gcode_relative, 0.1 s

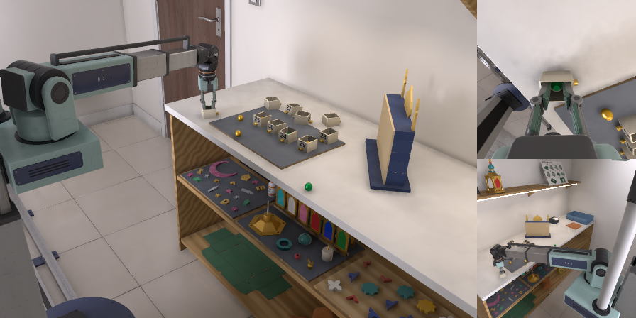R 743 263 37, 0 0 -100, 90 -43 0, 25. Base. Camera -218 -1245 801, 52 70 -49, 81 -59 1

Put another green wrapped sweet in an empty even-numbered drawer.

G91 G1 X0.0 Y0.0 Z0.0 A0.0 B0.0 C0.0 S20.3
